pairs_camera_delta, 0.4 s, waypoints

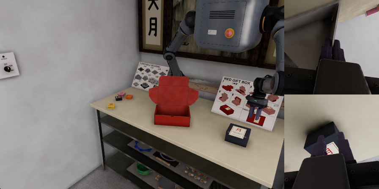R 684 137 1155, -4 96 29, 57 26 -78, 27. L 195 -74 1862, -81 21 54, -58 -20 -79, 6. Base. Camera 1533, -2 -92 -39

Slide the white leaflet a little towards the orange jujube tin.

R: position x=+0 y=+0 z=+0 | L: position x=+7 y=+12 z=-29 rotation rx=+0.1 ry=+0.9 rz=+0.2 grip=-2
